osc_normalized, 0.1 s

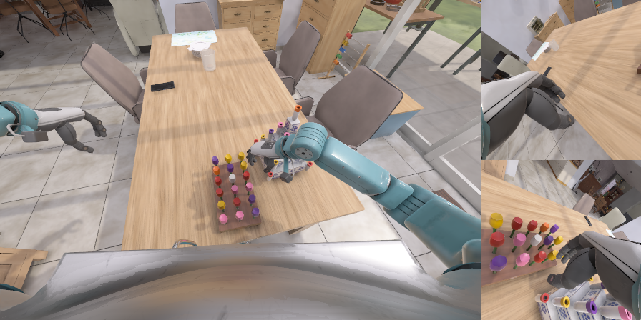R 398 -80 186, 0 -1 -100, 64 77 0, 38, tips 15 20 124, 21 73 125, 4 74 125. L 419 401 319, 0 0 -100, -99 10 0, 41, tips 15 -19 124, 21 -75 126, 4 -75 125. Base. Head -2 57. Camera 112 -3 672, 54 -2 -84, -4 -100 0

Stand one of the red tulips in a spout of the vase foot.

[-0.012, 0.074, -0.041, -0.004, -0.002, 0.060, 0.20, 0.000, 0.000, 0.000, 0.000, 0.000, 0.000, 0.000, 0.000, 0.000, 0.000, 0.000, 0.000, 0.000, 0.000, 0.000, 0.13, 0.000, 0.000, 0.000, 0.000, 0.000, 0.000, 0.000, 0.000, 0.000, 0.000, 0.000, 0.000, 0.000, 0.000]
